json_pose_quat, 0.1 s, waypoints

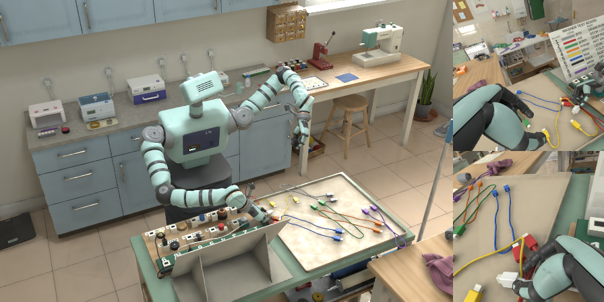R 561 122 27, -39 72 -58, 89 12 -44, 8, tips 13 24 104, 13 54 104, 5 36 62. L 427 333 246, 0 -50 -87, -100 0 0, 15, tips 12 -20 104, 13 -59 105, 6 -36 62. Base. Camera 1841 -605 1320, -77 33 -55, 41 91 -2
{"right": {"position": [0.561, 0.122, 0.027], "rotation": [0.444, -0.651, -0.605, -0.116], "gripper": 0.008, "thumb": [0.013, 0.024, 0.104], "index": [0.013, 0.054, 0.104], "middle": [0.005, 0.036, 0.062]}, "left": {"position": [0.427, 0.333, 0.246], "rotation": [0.183, 0.685, -0.681, 0.182], "gripper": 0.015, "thumb": [0.012, -0.020, 0.104], "index": [0.013, -0.059, 0.105], "middle": [0.006, -0.036, 0.062]}, "base": [0.000, 0.000, 0.000]}

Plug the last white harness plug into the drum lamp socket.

{"right": {"position": [0.558, 0.126, 0.023], "rotation": [0.439, -0.651, -0.608, -0.119], "gripper": 0.011, "thumb": [0.013, 0.022, 0.105], "index": [0.013, 0.057, 0.105], "middle": [0.006, 0.037, 0.062]}, "left": {"position": [0.426, 0.333, 0.247], "thumb": [0.013, -0.020, 0.104], "middle": [0.005, -0.037, 0.061]}, "base": [0.000, -0.001, -0.001]}
